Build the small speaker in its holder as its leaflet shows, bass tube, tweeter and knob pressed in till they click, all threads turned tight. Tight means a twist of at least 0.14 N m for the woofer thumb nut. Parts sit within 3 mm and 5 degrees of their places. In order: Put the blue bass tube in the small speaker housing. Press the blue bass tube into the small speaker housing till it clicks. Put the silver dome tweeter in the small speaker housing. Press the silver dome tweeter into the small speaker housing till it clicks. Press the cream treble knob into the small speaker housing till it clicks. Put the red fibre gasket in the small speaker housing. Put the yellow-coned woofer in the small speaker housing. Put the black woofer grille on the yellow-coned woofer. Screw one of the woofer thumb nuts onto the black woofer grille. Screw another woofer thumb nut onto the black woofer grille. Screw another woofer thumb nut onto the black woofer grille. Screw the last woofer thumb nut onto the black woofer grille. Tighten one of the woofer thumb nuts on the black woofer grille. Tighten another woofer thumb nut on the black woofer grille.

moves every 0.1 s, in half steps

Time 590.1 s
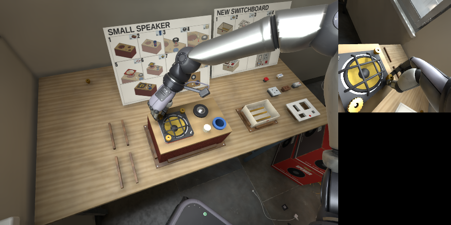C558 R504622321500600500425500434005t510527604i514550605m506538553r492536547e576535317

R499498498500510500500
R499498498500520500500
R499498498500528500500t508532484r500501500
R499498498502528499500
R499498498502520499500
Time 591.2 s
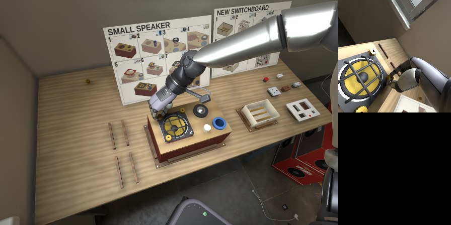C558 R504622321500600500414500448005t510527604i514550605m506538553r492537547e577533316

R501498497500520500500t510532484i506471483
R501498497500526500500
R499498498500528500500
R501498497500520500500
R501498497500512500500
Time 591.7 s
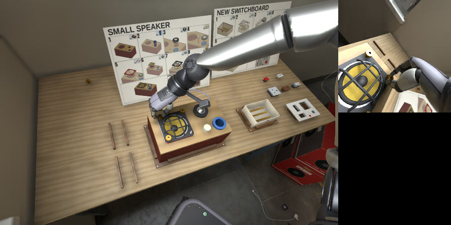C558 R504622321500600500407500463005t512526604i513550605m506538553r492537547e578530315

hold
hold
hold
R501498497500510500500
R501498497500520500500
R501498497502528499500
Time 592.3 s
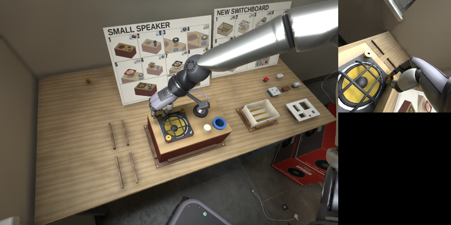C558 R504622321500600500405500468005t512526604i513550605m506538553r492537547e578530314

R501498496502528499500
R501498497502522499500
R501498497500512500500
hold
hold
